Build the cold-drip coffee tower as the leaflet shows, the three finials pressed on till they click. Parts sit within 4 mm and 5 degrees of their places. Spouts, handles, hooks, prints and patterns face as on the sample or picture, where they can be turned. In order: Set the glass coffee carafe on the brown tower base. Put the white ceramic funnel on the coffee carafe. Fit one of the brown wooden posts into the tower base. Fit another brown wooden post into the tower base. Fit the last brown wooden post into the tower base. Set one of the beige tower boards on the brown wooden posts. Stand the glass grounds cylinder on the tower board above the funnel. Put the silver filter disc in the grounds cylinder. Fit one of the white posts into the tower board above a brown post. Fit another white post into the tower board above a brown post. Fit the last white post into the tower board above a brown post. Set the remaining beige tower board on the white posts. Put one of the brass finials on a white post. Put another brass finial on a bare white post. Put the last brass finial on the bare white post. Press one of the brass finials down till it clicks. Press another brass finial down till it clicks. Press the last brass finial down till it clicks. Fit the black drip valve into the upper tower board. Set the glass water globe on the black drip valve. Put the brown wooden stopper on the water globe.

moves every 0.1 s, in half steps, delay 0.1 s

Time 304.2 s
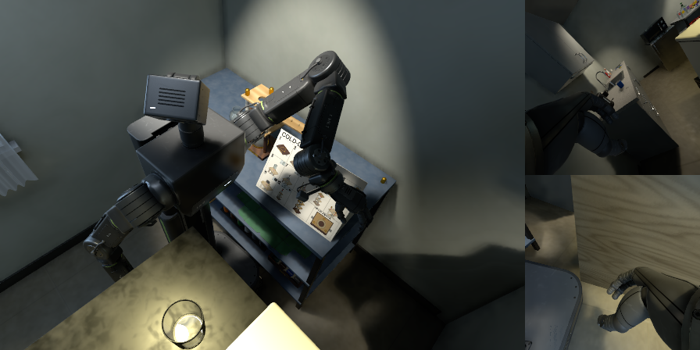C550 R404850359511591539549529418034t512516605i520563605m506562605r492534555l482533550e375733377 L560666359528595483420532551033t512483605i520438606m506438605r491466555l482467550e547618452

B502501494
B501501495
B501500497
hold
hold
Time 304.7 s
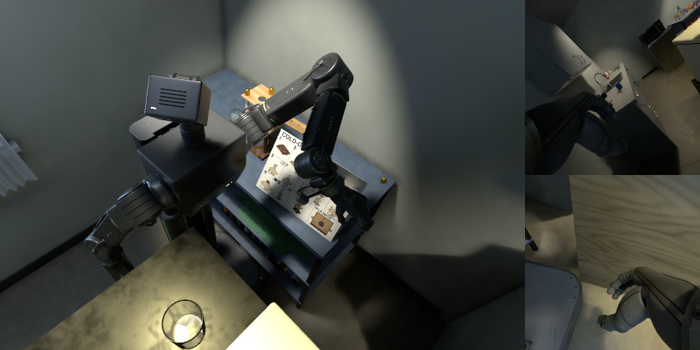C550 R404850360511591539547529417034t512516605i520563605m506562605r492534555l482533550e375733378 L560666357527595483421532553033t512483605i520438606m506438605r491466555l482467550e549618449

hold
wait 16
E501500
E509500
E527500
E551500
